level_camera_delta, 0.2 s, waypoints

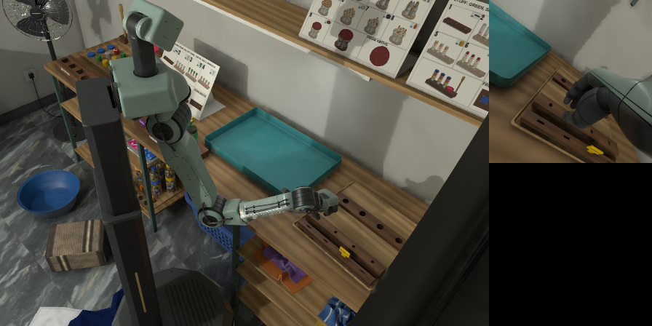R 334 1275 1112, 11 99 10, 74 -15 66, 16, tips 19 39 149, 31 74 150, 8 73 150, -13 48 80. Base. Camera 1400, 2 68 74, 100 -3 0

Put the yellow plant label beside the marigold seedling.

R580520380498501501499t500500500i500500500m500500500r500500500 B500500499
